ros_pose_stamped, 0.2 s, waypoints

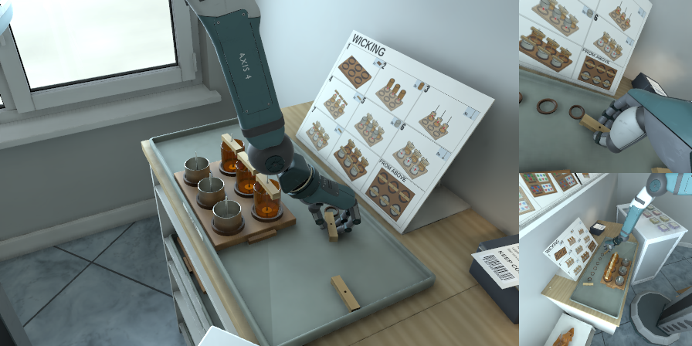R 652 43 26, 6 15 -99, 99 -17 4, 15, tips 15 33 123, 21 62 125, 4 63 125. Camera 426 -598 627, 11 81 -58, 99 -13 0
pose: {position: {x: 0.6520, y: 0.0426, z: 0.0260}, orientation: {x: -0.761, y: -0.644, z: -0.073, w: 0.039}}
gripper: {position: 0.0147}
thumb: {thumb_x: 0.0154, thumb_y: 0.0327, thumb_z: 0.1231}
index: {index_x: 0.0209, index_y: 0.0618, index_z: 0.1247}
middle: {middle_x: 0.0044, middle_y: 0.0630, middle_z: 0.1246}

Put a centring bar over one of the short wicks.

pose: {position: {x: 0.6520, y: 0.0426, z: 0.0259}, orientation: {x: -0.761, y: -0.643, z: -0.073, w: 0.038}}
gripper: {position: 0.0000}
thumb: {thumb_x: 0.0164, thumb_y: 0.0387, thumb_z: 0.1221}
index: {index_x: 0.0209, index_y: 0.0588, index_z: 0.1237}
middle: {middle_x: 0.0044, middle_y: 0.0610, middle_z: 0.1246}
